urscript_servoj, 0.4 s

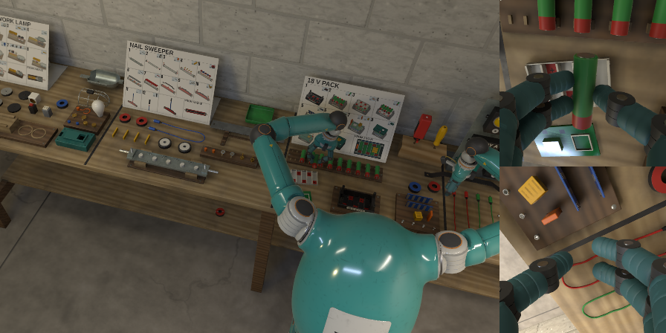R joints 99 89 -63 115 -73 96 -105, 424 -300 166, 0 0 -100, 91 -41 0, 15, tips 0 -17 145, 12 16 147, -12 16 147. L joints 104 61 -75 100 -87 97 -29, 501 203 92, 0 17 -99, -1 -99 -17, 14, tips 0 16 145, 12 -14 146, -12 -14 146. Torso joints 438. Base. Camera -785 262 1485, 64 11 -76, 23 -97 6
servoj([1.7354, 1.5583, -1.0992, 2.0096, -1.2807, 1.6744, -1.8287]) # right
rq_move(224) # right
set_thumb([0.000, -0.017, 0.145]) # right
set_index([0.012, 0.016, 0.147]) # right
set_middle([-0.012, 0.016, 0.147]) # right
servoj([1.8162, 1.0715, -1.3172, 1.7418, -1.5208, 1.6849, -0.5121]) # left
rq_move(227) # left
set_thumb([0.000, 0.016, 0.145]) # left
set_index([0.012, -0.014, 0.146]) # left
set_middle([-0.012, -0.014, 0.146]) # left
set_torso([0.438])
set_base([0.000, 0.000, 0.0000])

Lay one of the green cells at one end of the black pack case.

servoj([1.7389, 1.5610, -1.0966, 2.0109, -1.2787, 1.6763, -1.8282]) # right
set_index([0.012, 0.015, 0.147]) # right
set_middle([-0.012, 0.015, 0.147]) # right
servoj([2.0632, 0.8416, -1.4609, 1.8361, -1.3659, 1.7722, -0.1610]) # left
rq_move(254) # left
set_thumb([0.000, 0.009, 0.143]) # left
set_index([0.012, -0.010, 0.145]) # left
set_middle([-0.012, -0.010, 0.145]) # left
set_torso([0.437])
set_base([0.000, 0.000, 0.0001])
